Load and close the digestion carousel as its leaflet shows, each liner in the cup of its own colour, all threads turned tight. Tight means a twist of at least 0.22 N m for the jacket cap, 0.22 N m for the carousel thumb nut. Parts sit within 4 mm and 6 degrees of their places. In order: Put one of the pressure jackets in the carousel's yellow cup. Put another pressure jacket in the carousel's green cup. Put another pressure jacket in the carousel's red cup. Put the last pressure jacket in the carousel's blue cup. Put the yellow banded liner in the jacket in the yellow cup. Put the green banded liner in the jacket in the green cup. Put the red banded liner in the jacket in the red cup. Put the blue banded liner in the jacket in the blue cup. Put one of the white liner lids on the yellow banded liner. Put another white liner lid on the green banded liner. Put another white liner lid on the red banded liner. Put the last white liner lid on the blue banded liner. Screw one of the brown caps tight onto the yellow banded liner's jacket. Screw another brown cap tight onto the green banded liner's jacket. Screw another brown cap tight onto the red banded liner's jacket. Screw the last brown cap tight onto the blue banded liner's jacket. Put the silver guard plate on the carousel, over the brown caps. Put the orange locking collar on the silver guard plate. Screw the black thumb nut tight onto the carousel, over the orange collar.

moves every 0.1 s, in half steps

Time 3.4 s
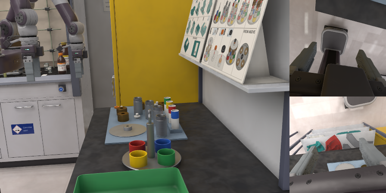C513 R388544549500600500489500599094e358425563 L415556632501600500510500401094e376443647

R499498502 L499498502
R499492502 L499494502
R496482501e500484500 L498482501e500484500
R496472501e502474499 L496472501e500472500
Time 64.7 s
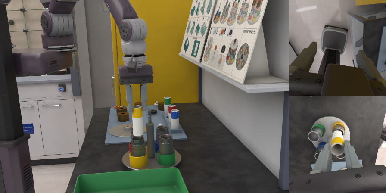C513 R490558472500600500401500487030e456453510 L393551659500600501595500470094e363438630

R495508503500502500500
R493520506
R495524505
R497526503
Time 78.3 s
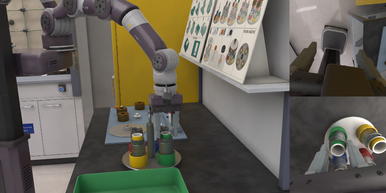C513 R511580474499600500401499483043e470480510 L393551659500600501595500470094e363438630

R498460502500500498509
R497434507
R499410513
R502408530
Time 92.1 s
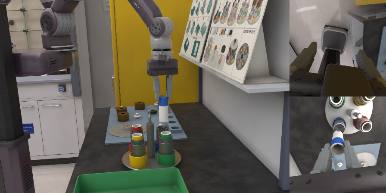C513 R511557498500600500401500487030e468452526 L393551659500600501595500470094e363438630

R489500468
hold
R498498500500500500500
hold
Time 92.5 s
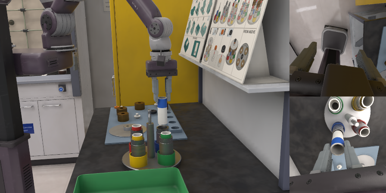C513 R510557496500600500401500487030e467453524 L393552659500600501595500470094e363438630

hold
R497508503
R495520505
R497526505
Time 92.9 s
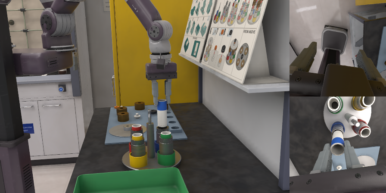C513 R510560496500600500401500487030e468455523 L393552659500600501595500470094e363438630

R497528503
R498540500
R498554500
R498562500
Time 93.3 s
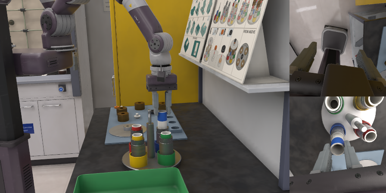C513 R510571496500600500401500487030e470461522 L393552659500600501595500470094e363438630

R498562500
R496548501
R497530503
R497512503
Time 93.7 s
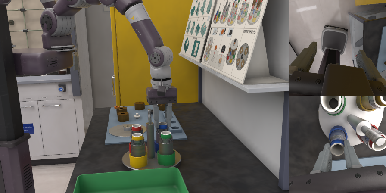C513 R510580496500600500401500487030e473469520 L393551659500600501595500470094e363438630

hold
hold
R498500500
hold
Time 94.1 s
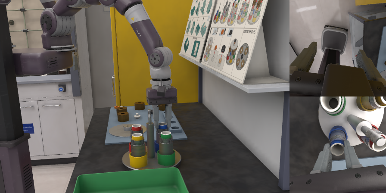C513 R510580496500600500401500487030e473470520 L393552659500600501595500470094e363438630

R498498500500500500500
hold
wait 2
R498498500500500500514
hold
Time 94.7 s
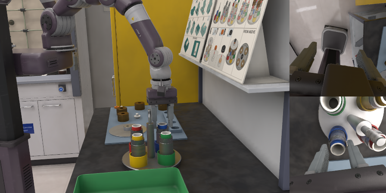C513 R510580496500600500401500487044e473470521 L393552659500600501595500470094e363438630

hold
hold
R498496500500500500483
R497480505
R499460513
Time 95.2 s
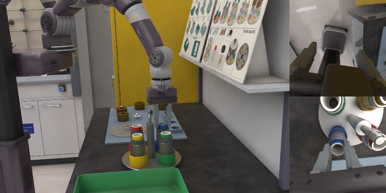C513 R510579497500600500401500487030e472468521 L393552659500600501595500470094e363438630

R499464543
R498484578502500500495
R499508602502498500500
R501524618
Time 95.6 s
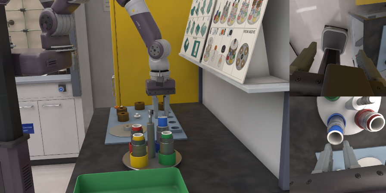C513 R510576509500600500401500487026e473462529 L393551658501600501595500470094e363438630

R503530610
R500520567
R498506521
R496498499
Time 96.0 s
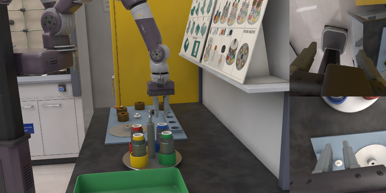C513 R511580525500600499401500486026e476463537 L393552660500600500595500470094e363438630

hold
hold
hold
R499506525
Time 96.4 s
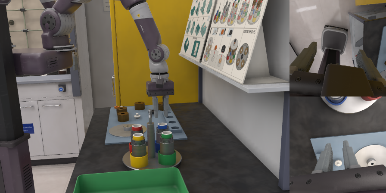C513 R510580524500600500401500487026e476463537 L393552659500600501595500470094e363438630

R498514549
R497524572500498500500
R500528586500498500500
R500530594
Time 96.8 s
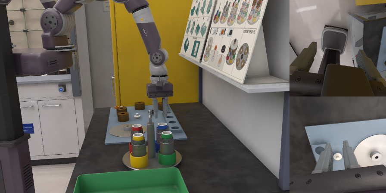C513 R511585539500600500401500486026e479466546 L393552659500600501595500470094e363438630

R500530594500498500500
R498524578
R500516555
R498508529
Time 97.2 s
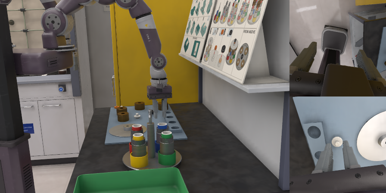C513 R511591556500600499401500485026e482470557 L393552660500600501595500470094e363438630

hold
hold
hold
R500516498
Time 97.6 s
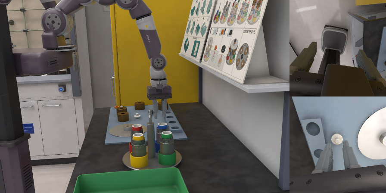C513 R511591557500600500401500485026e482471558 L393552659500600501595500470094e363438630

R502536498
R501542496
R499536496
R498520498
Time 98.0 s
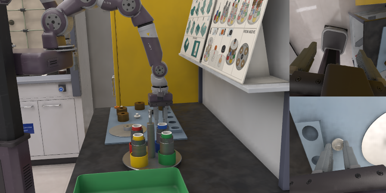C513 R512600556500600500401500485026e484478557 L393552659500600500595500470094e363438630

hold
hold
R498498498500500500474
R498498498
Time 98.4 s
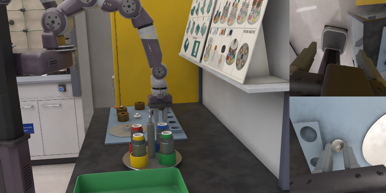C513 R512600557500600500401500485023e484479558 L393552659500600500595500470094e363438630

hold
hold
hold
hold
R498472498
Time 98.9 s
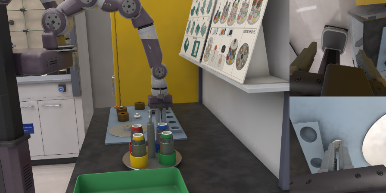C513 R512600556500600500401500485011e484479558 L393552659500600500595500470094e363438630

R496446491
R489434466
R481432439
R477436421
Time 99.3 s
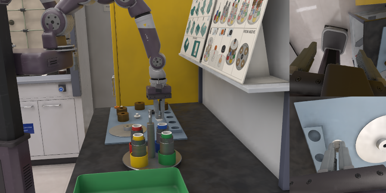C513 R510588550500600500401500485011e481467553 L393552660500600500595500470094e363438630

R475444413
R475448411500502500500
R475448411
R475446411
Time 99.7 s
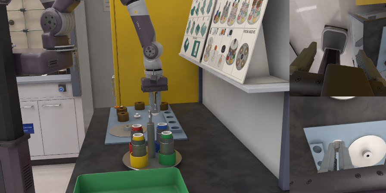C513 R505576531501600500401501485011e474457540 L393552659500600500595500470094e363438630

R473446412
R475448409
R475448409498502502500
R475446409
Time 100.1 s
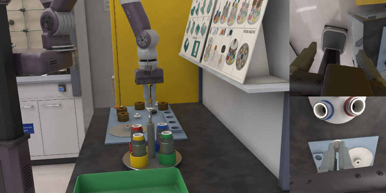C513 R500565512501600500401501486011e466450530 L393552659500600500595500470094e363438630

R475448411
R476450409500502500500
R474456407
R473474403
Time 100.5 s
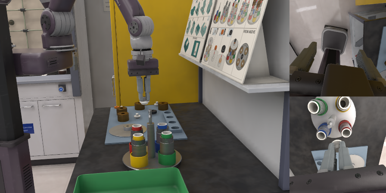C513 R495555492501600501401501487011e459446522 L393552659500600500595500470094e363438630

R473500403
R477540421
R482570445498502500500
R489572466
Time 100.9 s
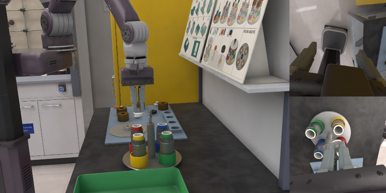C513 R490562476500600501401500488011e457456511 L393551659500600501595500470094e363438630

R493554479
R494530491
hold
hold
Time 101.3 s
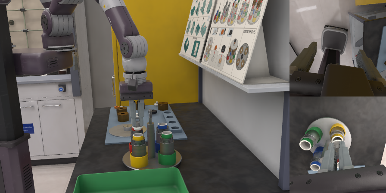C513 R489570472500600500401500488011e458462508 L393551659500600501595500470094e363438630

R498498500
R500500500
R500510502
R500520502
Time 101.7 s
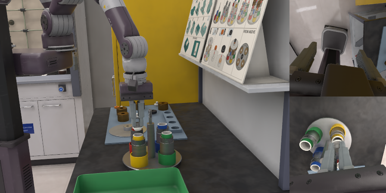C513 R490570472500600500401500488011e458463507 L393551659500600501595500470094e363438630

R500520502
R498516502
R498514500
R498512500
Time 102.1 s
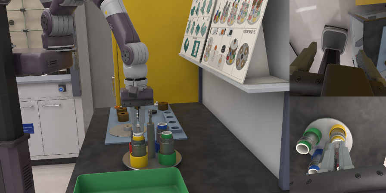C513 R490575473500600500401500488011e459466507 L393551659500600501595500470094e363438630

R498508500
hold
hold
R498498500
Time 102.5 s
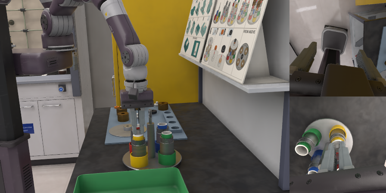C513 R490576472500600500401500488011e459467506 L393552659500600501595500470094e363438630

hold
hold
hold
R498498502500500500514
hold
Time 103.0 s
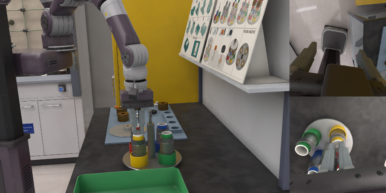C513 R490576472500600500401500488017e459467506 L393551659500600501595500470094e363438630

hold
hold
hold
R498478502
R499452504
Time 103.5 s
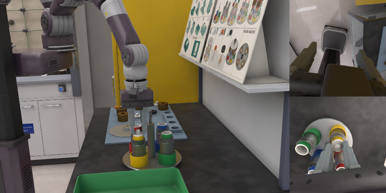C513 R490576473500600500401500488025e459465507 L393551659500600501595500470094e363438630

R499424513
R497406525
R500424555500500500500
R503464589
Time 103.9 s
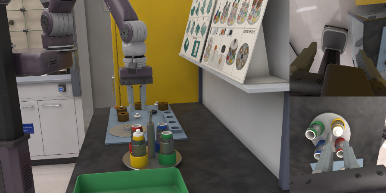C513 R490558479500600499401500488025e456451514 L393551659500600501595500470094e363438630

R503496608
R501512612502502502500
R499524613
R497530609502502500500
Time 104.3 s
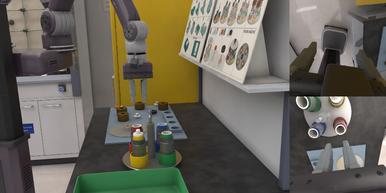C513 R491560502500600500401500489025e459446525 L393552659500600501595500470094e363438630

R497532609
R497532609
R496532607500502500500
R494532608
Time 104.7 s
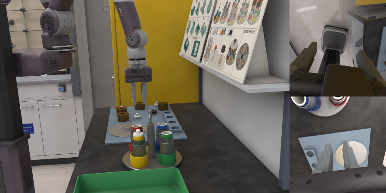C513 R491567525500600499400500490025e464447537 L393552659500600501595500470094e363438630

R494532608
R494532608
R492534608502502500500
R490534608
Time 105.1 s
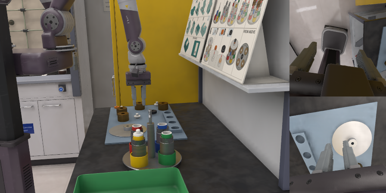C513 R490575548499600499400499491025e470451552 L393552659500600501595500470094e363438630

R492532606
R490532606
R490532606502502500500
R488534607
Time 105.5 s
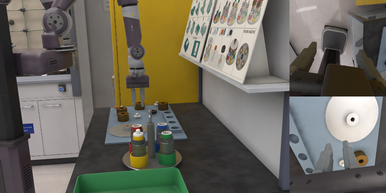C513 R489582571499600499400499492025e473457569 L393552659500600501595500470094e363438630

R488534607
R488532607502502498500
R489528594
R489522574
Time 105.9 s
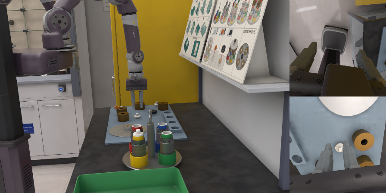C513 R487589593500600498400500493025e471465587 L393552660500600501595500470094e363438630

R491512545
R494504518
hold
hold
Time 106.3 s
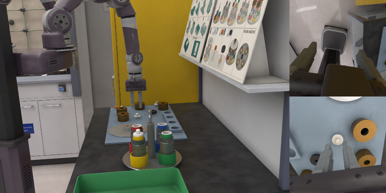C513 R486591599500600499400500493025e470467591 L393552659500600501595500470094e363438630

R498518498
R500536498502500500500
R500542500
R500536500
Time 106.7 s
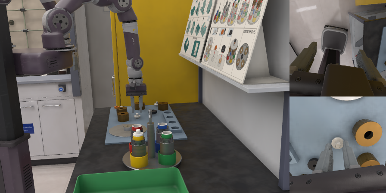C513 R486598599500600500400500493025e472473592 L393552659500600500595500470094e363438630

R498520498
hold
hold
R496496499500500500475
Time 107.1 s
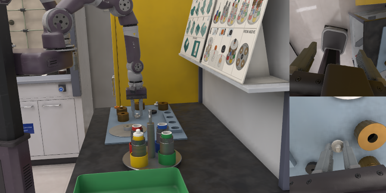C513 R486600599500600500400500493025e473475592 L393552659500600501595500470094e363438630

hold
hold
hold
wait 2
R500474498
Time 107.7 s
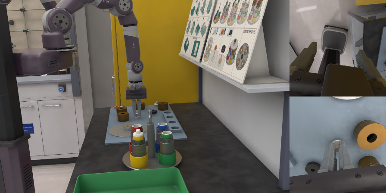C513 R486600599500600500400500493011e473475592 L393552659500600500595500470094e363438630

R502448489
R506438460
R511444428
R515454409
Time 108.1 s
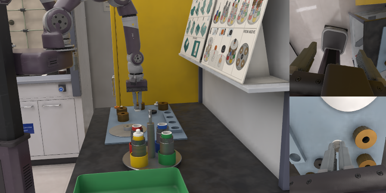C513 R487590594500600501400500493011e472464584 L393552660500600500595500470094e363438630

R518462400
R518466400
R516466401
R515466399
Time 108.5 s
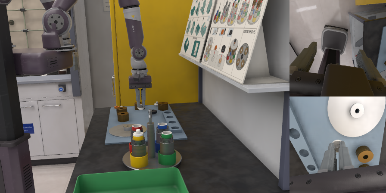C513 R492582570500600501400500493011e473457568 L393552659500600500595500470094e363438630

R517464398
R517464398
R519466398498498500500
R519466398
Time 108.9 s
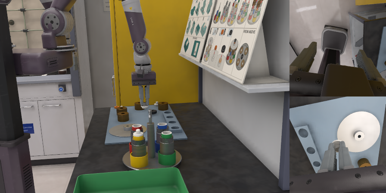C513 R496574549500600501400500493011e471452552 L393552659500600500595500470094e363438630

R517466398
R518466400
R519466400
R519466398
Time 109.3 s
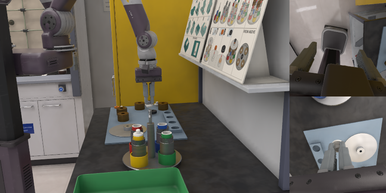C513 R501567528500600501400500492011e468449539 L393552659500600500595500470094e363438630

R517466398
R517466398
R517466398500500500500
R518466400
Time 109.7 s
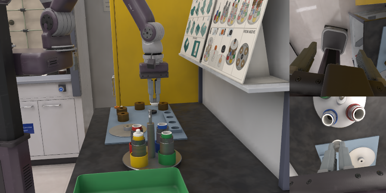C513 R505560506500600501400500492011e466450528 L393552659500600501595500470094e363438630

R519468400
R519478400
R518494402
R513530417
